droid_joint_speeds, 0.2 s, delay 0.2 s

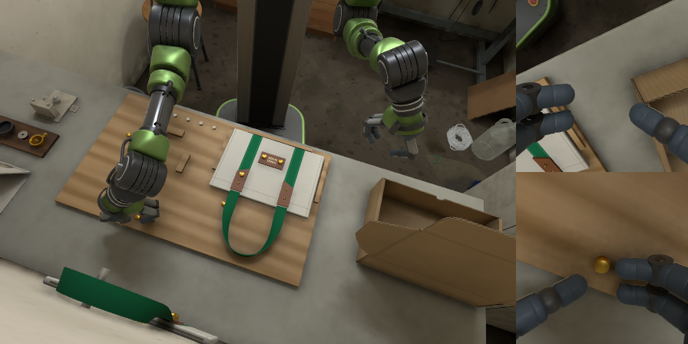R joints 2 32 55 -39 -77 -102, 670 -311 28, 0 0 -100, -26 97 1, 21, tips 0 -20 129, 12 18 130, -12 18 130. L joints 4 -3 122 -25 -88 -145, 468 295 141, 0 0 -100, 70 71 0, 41, tips 0 30 130, 12 -28 131, -12 -28 131. Torso joints 664. Base. Camera 913 -41 800, -46 3 -89, -6 100 7

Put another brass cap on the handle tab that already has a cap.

[-0.01, 0.00, 0.00, 0.00, 0.00, 0.01, 0.83, 0.000, 0.000, 0.000, 0.000, 0.000, 0.000, 0.000, 0.000, 0.000, 0.00, 0.00, 0.00, 0.00, 0.00, 0.00, 0.67, 0.000, 0.000, 0.000, 0.000, 0.000, 0.000, 0.000, 0.000, 0.000, 0.000, 0.000, 0.000, 0.00]
